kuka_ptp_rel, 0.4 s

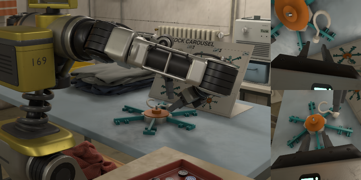R joints 58 64 -75 99 -56 57 -77, 416 -178 869, -2 76 -65, 100 3 0, 40. L joints 84 -2 -93 59 -96 78 -159, 520 -63 871, 9 -8 -99, 65 76 0, 40. Torso joints 387. Base. Camera -566 -936 1269, 69 68 -26, 70 -71 0

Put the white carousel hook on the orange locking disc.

R: PTP_REL {A1 0.01, A2 -0.05, A3 0.00, A4 -0.07, A5 0.01, A6 0.04, A7 0.00}
L: PTP_REL {A1 -0.85, A2 -0.20, A3 -0.72, A4 0.05, A5 -1.05, A6 -1.30, A7 0.42}
L: GRIP(36.0)
